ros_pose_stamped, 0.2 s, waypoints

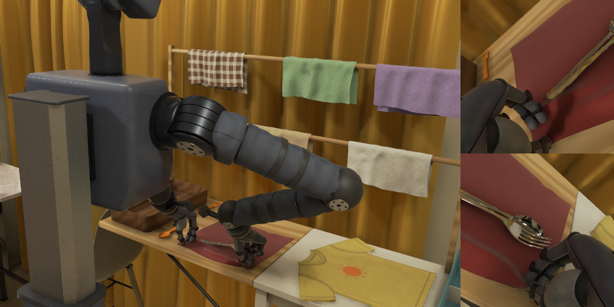R 350 -219 15, 1 0 -100, 99 -12 1, 0, tips 15 45 122, 24 55 125, 5 54 124, -10 43 56, -22 42 51. L 383 4 14, 2 0 -100, -99 11 -2, 15, tips 15 -34 123, 24 -64 125, 6 -64 125, -10 -41 65, -22 -40 59. Base. Camera -715 -689 680, 86 43 -28, 46 -89 4
right_pose: {position: {x: 0.3503, y: -0.2185, z: 0.0146}, orientation: {x: 0.747, y: 0.664, z: 0.002, w: 0.003}}
right_gripper: {position: 0.0000}
right_thumb: {thumb_x: 0.0154, thumb_y: 0.0449, thumb_z: 0.1217}
right_index: {index_x: 0.0238, index_y: 0.0554, index_z: 0.1247}
right_middle: {middle_x: 0.0054, middle_y: 0.0537, middle_z: 0.1242}
right_ring: {ring_x: -0.0100, ring_y: 0.0430, ring_z: 0.0560}
right_little: {little_x: -0.0218, little_y: 0.0417, little_z: 0.0511}
left_pose: {position: {x: 0.3832, y: 0.0042, z: 0.0144}, orientation: {x: -0.666, y: 0.746, z: -0.009, w: 0.008}}
left_gripper: {position: 0.0155}
left_thumb: {thumb_x: 0.0152, thumb_y: -0.0336, thumb_z: 0.1235}
left_index: {index_x: 0.0236, index_y: -0.0641, index_z: 0.1247}
left_middle: {middle_x: 0.0064, middle_y: -0.0641, middle_z: 0.1246}
left_ring: {ring_x: -0.0099, ring_y: -0.0405, ring_z: 0.0653}
left_little: {little_x: -0.0215, little_y: -0.0396, little_z: 0.0586}
base: {forward: 0.0000, left: 0.0000, turn_left: 0.000}

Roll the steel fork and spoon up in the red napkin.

right_pose: {position: {x: 0.3500, y: -0.2190, z: 0.0131}, orientation: {x: 0.743, y: 0.670, z: 0.001, w: 0.002}}
right_thumb: {thumb_x: 0.0177, thumb_y: 0.0573, thumb_z: 0.1156}
right_index: {index_x: 0.0217, index_y: 0.0464, index_z: 0.1209}
right_middle: {middle_x: 0.0052, middle_y: 0.0457, middle_z: 0.1201}
right_ring: {ring_x: -0.0102, ring_y: 0.0417, ring_z: 0.0563}
right_little: {little_x: -0.0211, little_y: 0.0409, little_z: 0.0516}
left_pose: {position: {x: 0.3837, y: 0.0038, z: 0.0131}, orientation: {x: -0.667, y: 0.745, z: -0.007, w: 0.006}}
left_gripper: {position: 0.0000}
left_thumb: {thumb_x: 0.0169, thumb_y: -0.0519, thumb_z: 0.1168}
left_index: {index_x: 0.0227, index_y: -0.0545, index_z: 0.1220}
left_middle: {middle_x: 0.0054, middle_y: -0.0560, middle_z: 0.1210}
left_ring: {ring_x: -0.0099, ring_y: -0.0403, ring_z: 0.0623}
left_little: {little_x: -0.0210, little_y: -0.0396, little_z: 0.0560}
base: {forward: 0.0000, left: 0.0000, turn_left: -0.001}
